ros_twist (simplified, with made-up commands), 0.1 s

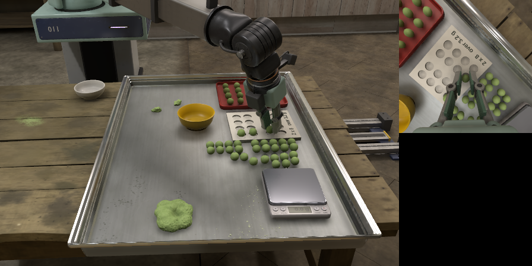R 617 530 37, -25 25 -94, 70 72 0, 16. Camera 1375 340 494, -85 3 -53, 4 100 -2

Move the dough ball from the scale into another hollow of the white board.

twist: {linear: {x: 0.000, y: 0.000, z: 0.000}, angular: {x: 0.00, y: 0.00, z: 0.00}}
gripper: {position: 0.015}
